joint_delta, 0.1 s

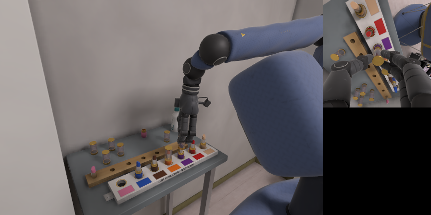R joints 149 34 -108 130 -64 45 29, 488 -68 113, 2 8 -100, -96 29 1, 15, tips 0 -20 176, 15 17 177, -15 18 178. Torso joints 317. Base. Camera -24 258 469, 85 -39 -37, -41 -91 2

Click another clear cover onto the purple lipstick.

R497500498503504494503485t500526488i500480492m500478491 B500500500
